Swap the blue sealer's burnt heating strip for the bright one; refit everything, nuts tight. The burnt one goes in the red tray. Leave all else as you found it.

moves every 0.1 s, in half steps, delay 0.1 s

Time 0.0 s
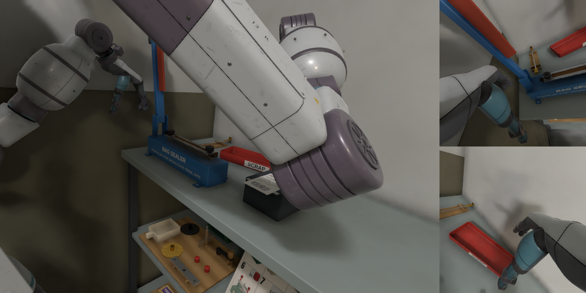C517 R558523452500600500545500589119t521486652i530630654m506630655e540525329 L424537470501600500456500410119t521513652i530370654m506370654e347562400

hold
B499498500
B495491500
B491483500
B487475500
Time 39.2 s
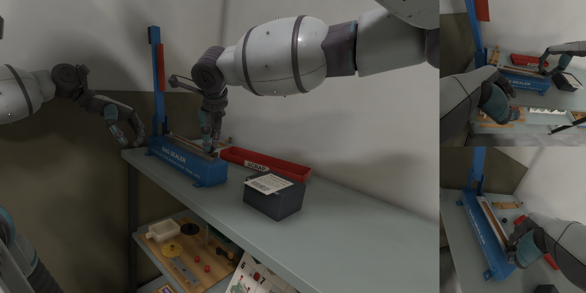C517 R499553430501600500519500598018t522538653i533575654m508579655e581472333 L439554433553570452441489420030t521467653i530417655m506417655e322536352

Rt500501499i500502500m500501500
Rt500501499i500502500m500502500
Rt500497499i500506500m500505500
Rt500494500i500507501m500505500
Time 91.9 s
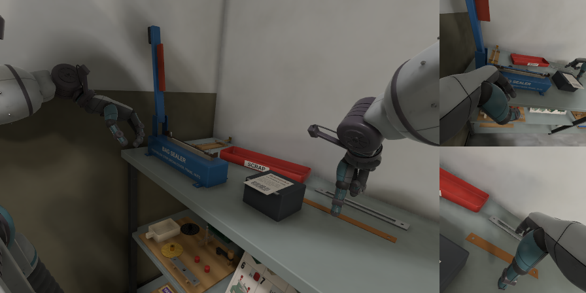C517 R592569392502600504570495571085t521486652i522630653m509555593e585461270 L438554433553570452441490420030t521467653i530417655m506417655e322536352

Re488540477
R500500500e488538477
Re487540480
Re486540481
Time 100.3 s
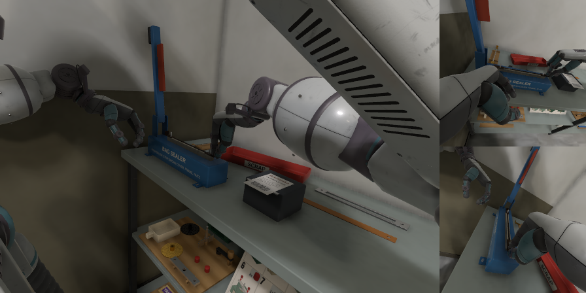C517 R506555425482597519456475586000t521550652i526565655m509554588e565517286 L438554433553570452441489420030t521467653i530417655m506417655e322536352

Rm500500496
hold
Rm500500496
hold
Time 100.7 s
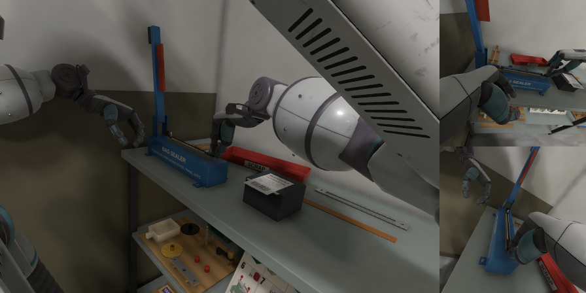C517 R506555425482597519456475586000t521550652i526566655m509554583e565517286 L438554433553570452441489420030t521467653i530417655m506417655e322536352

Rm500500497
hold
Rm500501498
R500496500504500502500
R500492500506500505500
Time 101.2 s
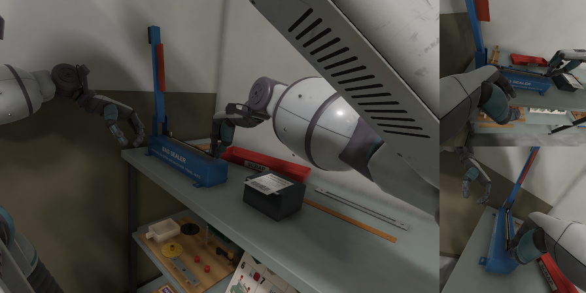C517 R506555425482596520456474586000t521550652i526566655m509555579e565517286 L438554433553570452441489420030t521467653i530417655m506417655e322536352

R502486499508500507500
R502482499506500505500
R502482499
R501488502502500503500
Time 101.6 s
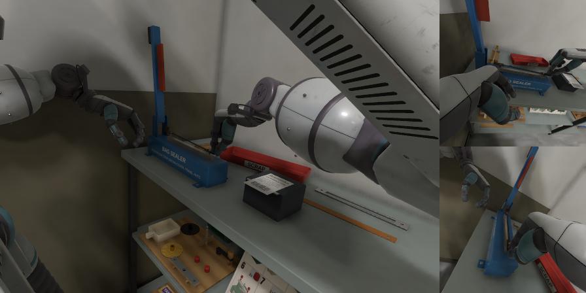C517 R506552425479595524457469585000t521550652i526566655m509555579e565517283 L438554433553570452441489420030t521467653i530417655m506417655e322536352

R501494502
R500498500
hold
hold
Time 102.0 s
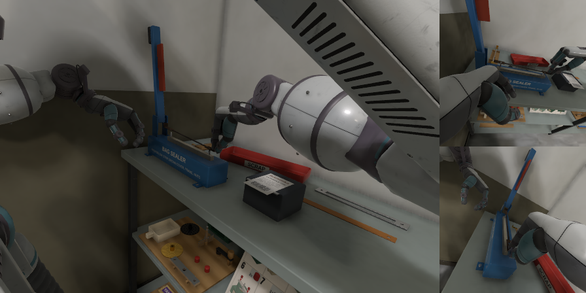C517 R506551425478594524458468585000t521550652i526566655m509555579e566516283 L438554433553570452441489420030t521467653i530417655m506417655e322536352

hold
hold
hold
R504494502
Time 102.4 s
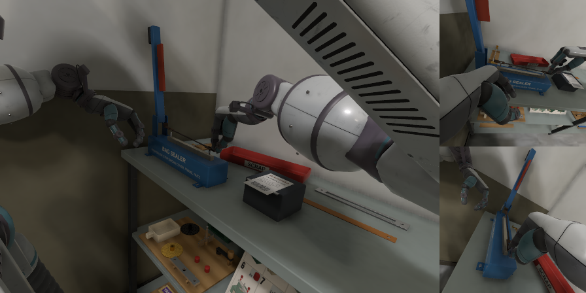C517 R506551425478594524458468585000t521550652i526566655m509555579e566516283 L438554433553570452441489420030t521467653i530417655m506417655e322536352

R512488503
R537484512500498500500
R563486520499496498500
R588490531499494498500
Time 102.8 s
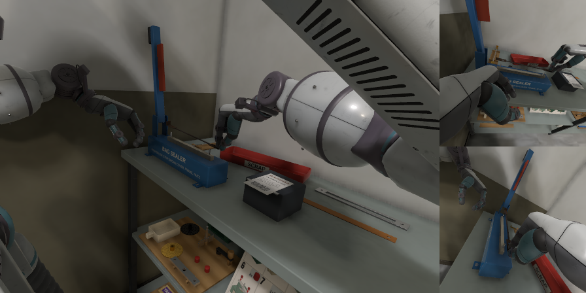C517 R513549427478595524457469584000t521550652i526566655m509555579e568513285 L438554433553570452441489420030t521467653i530417655m506417655e322536352

R605496536497494500500t505525490m500501500e524468525
R615500539497494500500e520474530
R616500540499494498500e514480535
R615502539499494498500e510488540
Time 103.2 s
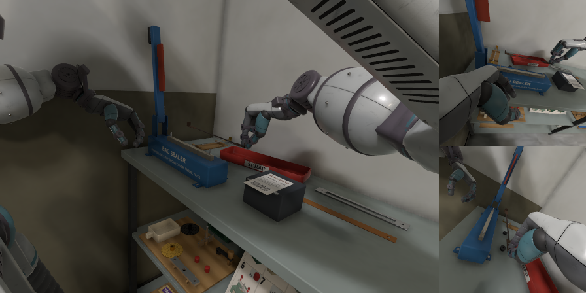C517 R538548435477595521452470583000t522550652i526566655m509556579e572508291 L438554433553570452441489420030t521467653i530417655m506417655e322536352

R615498539499494498500e509488546
R613500537499494498500e507490550
R612498538500496497500e507488555
R612502538498496497500
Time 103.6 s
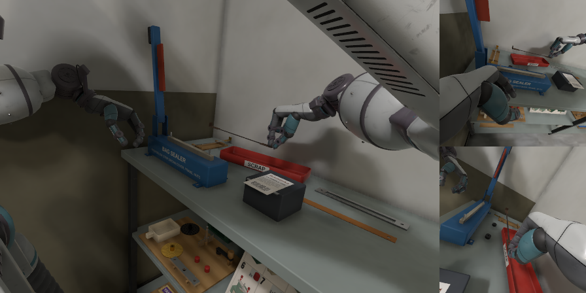C517 R561548443477595520449471581000t522550652i526566655m509556579e573506301 L438554433553570452441489420030t521467653i530417655m506417655e322536352

R605510536498496497500
R584530529498496497500
R558558521
R530580513499498496500
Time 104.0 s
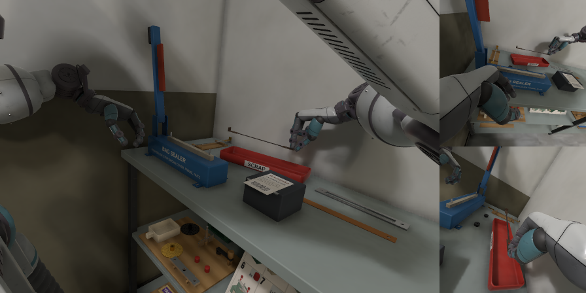C517 R576556448477596518446472580000t522550652i526566655m509556579e572506313 L438554433553570452441489420030t521467653i530417655m506417655e322536352

R508590507498500494500e484522522
R492584503494500492500
R491568504492500489500
R490548507492500486500
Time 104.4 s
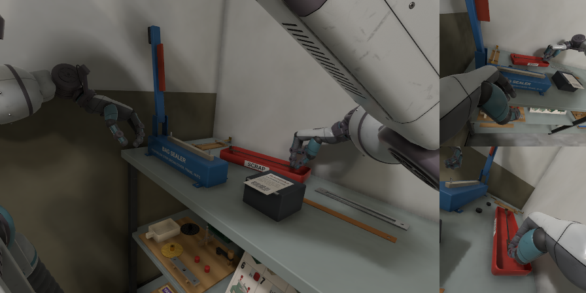C517 R576570449482597515445477580000t522550652i526566655m509556579e569510317 L438554433553570452441489420030t521467653i530417655m506417655e322536352

R492536506492500486500
R494522505493500490500
R496514501495500494500t504519492i503480491
R497508500t501507498i501493498
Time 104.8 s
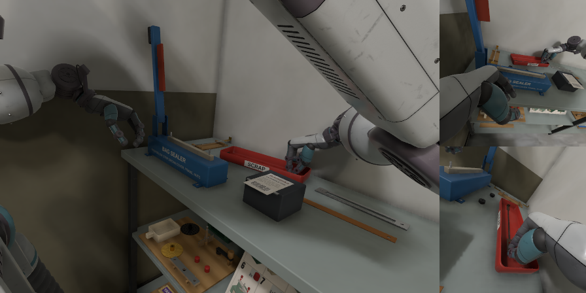C517 R575576450489599510443485581000t522550653i526565655m509556579e569510320 L438554433553570452441489420030t521467653i530417655m506417655e322536352

Rt499500500i500501500
Rt500499500
Ri499500500
Rt501498500i500500499
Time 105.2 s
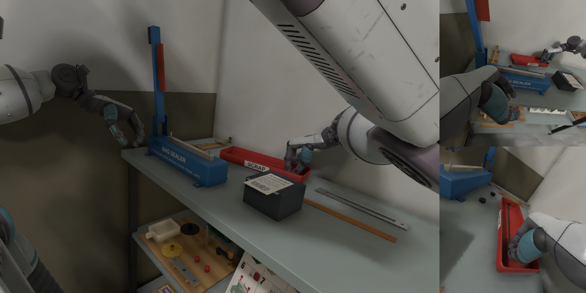C517 R575576450489599510443486581000t521549652i525568655m509556579e569510320 L438554433553570452441489420030t521467653i530417655m506417655e322536352

Rt501496500i500502499
Rt500492500i499506499m500499504
Rt500490501i498507500m500498508
Rt500489501m500498509
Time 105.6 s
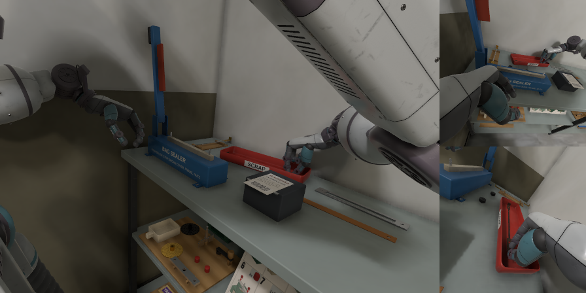C517 R575576450489599510443486581000t522546652i525573654m509555583e569510320 L438554433553570452441489420030t521467653i530417655m506417655e322536352

Rt500490502i499502500m500500507
R502504499t500491502m500500506
Ri500499500m500500503
Rm500500503
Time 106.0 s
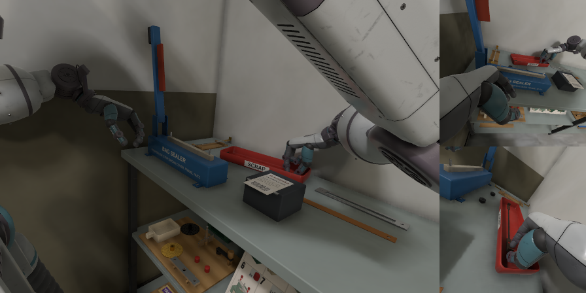C517 R575575450489599510443486581004t522541652i524575654m509554591e569509320 L438554433553570452441489420030t521467653i530417655m506417655e322536352

Rt499494502
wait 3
R502500499
R502488499
R502466499499498498500
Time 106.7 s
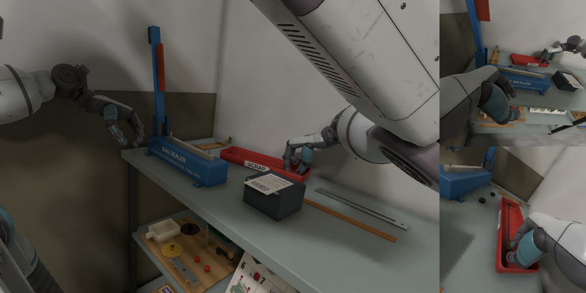C517 R575575450489599509443486581006t521538654i524575655m509554592e569509319 L438554433553570452441489420030t521467653i530417655m506417655e322536352

R500446500498494494500t500501500
R498442501497490492500t500505499e520462507
R497458500495490494500
R498476501495494496500t500504499
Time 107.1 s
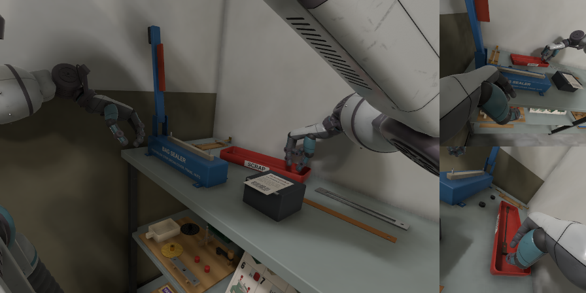C517 R575565450493599507439490579006t521538654i524575655m509554593e573503320 L438554433553570452441490420030t521467653i530417655m506417655e322536352

hold
hold
hold
hold
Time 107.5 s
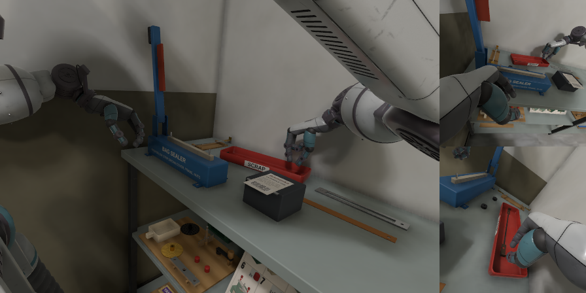C517 R575563450494600505438492578003t521541653i524575655m509554593e573502321 L438554433553570452441489420030t521467653i530417655m506417655e322536352

Rt500499500i499503501
Rt499488503i498516503
Rt500468503i498536502
Rt500455500i498546498
Rt501458496i500538495
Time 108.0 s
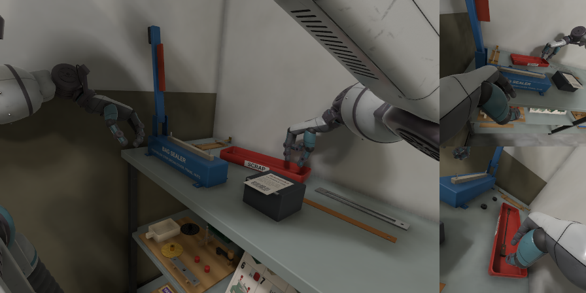C517 R575563450494600505438492578048t521513656i521609657m509554593e573502321 L438554433553570452441489420030t521467653i530417655m506417655e322536352

hold
hold
hold
hold
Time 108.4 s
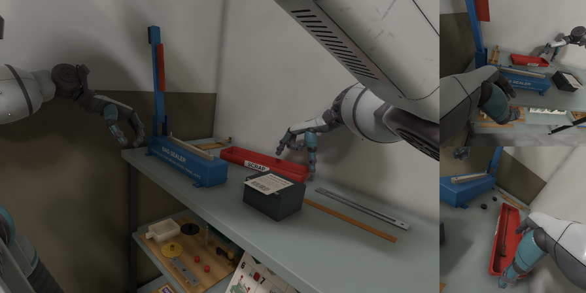C517 R575563450494600505438492578084t521487652i522629653m509554593e573502321 L438554433553570452441489420030t521467653i530417655m506417655e322536352

hold
R500492500
R500482500t500506501i500491502
R500462503t500509501i500488502
R493448508499498498500t500512501i500486501
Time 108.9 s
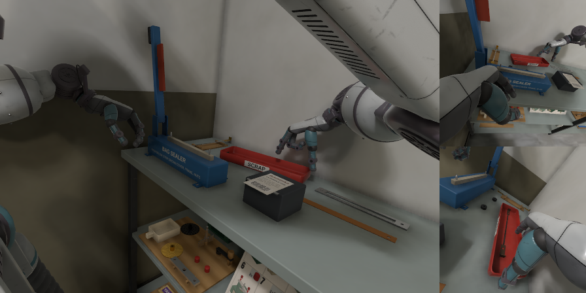C517 R575560450494600505438492578076t522492653i522622654m509554593e574501320 L438554433553570452441489420030t521467653i530417655m506417655e322536352

R477444522t500511500i500489500
R456454538499496498500t500511500i500490500
R433476558499498498500t499511500i499490499
R421490572t500510499i500489493e485496564
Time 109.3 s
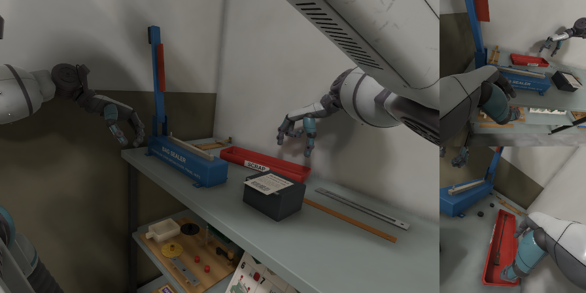C517 R569551455495600505436493577057t522504653i522609654m509554593e574498326 L438554433553570452441489420030t521467653i530417655m506417655e322536352

R415498579t500510494i501489487e479498571
R415498579t502511486i503490483e474498575
R412500579502498499500t502511482i502491487e467502575
R412500579t502507486i502491494e465502577
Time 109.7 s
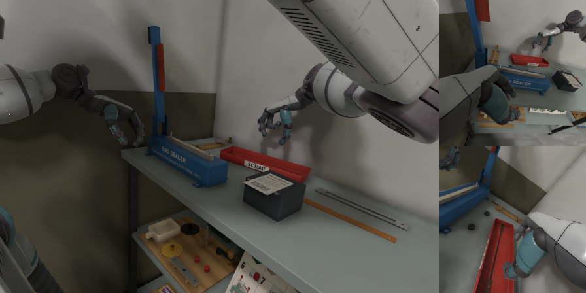C517 R550551473495600504436494577032t523521641i524592637m509554593e568498341 L438554433553570452441489420030t521467653i530417655m506417655e322536352

R412498579t501506493i502491499
R412500579t500508498i501490500
R412500579500500500500t500510499i501495500
R413500581i500496500e450492580
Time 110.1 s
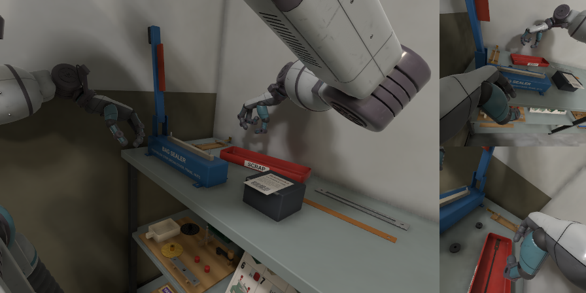C517 R532550489495600504436494576018t524530634i526581635m509554593e559498358 L438554433553570452441489420030t521467653i530417655m506417655e322536352

R413500581500500497500t500506500i500498500
R413500578t500501500
R412498579t500501500
R413500578t500502500e433482578
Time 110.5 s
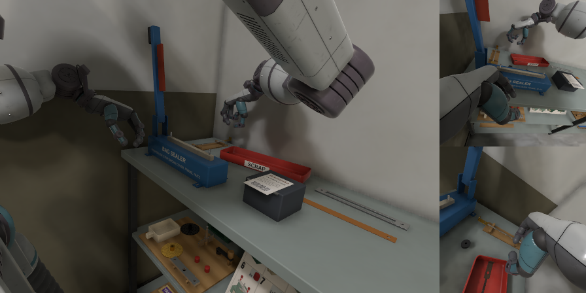C517 R517550503496600503435495576012t524535634i526579635m509554593e547496374 L438554433553570452441489420030t521467653i530417655m506417655e322536352

R417506575t500500499i500498499e441462577
R427518565502498499500t500501500i500500499e447448573
R448546547500498497500i500499500e452462556
R472572529500498497500t500502499i500498499m500500497e452492539
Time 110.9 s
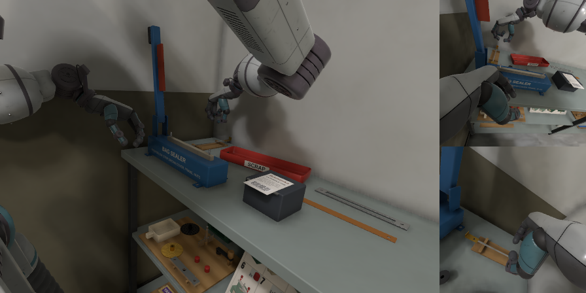C517 R499554518497600503435496575010t524536633i526579635m509554593e535488389 L438554433553570452441489420030t521467653i530417655m506417655e322536352

R490588510m500499496e456522521
R498582504500498500500t500501500i500501500m500500501e460532510
R500560500
R499542498
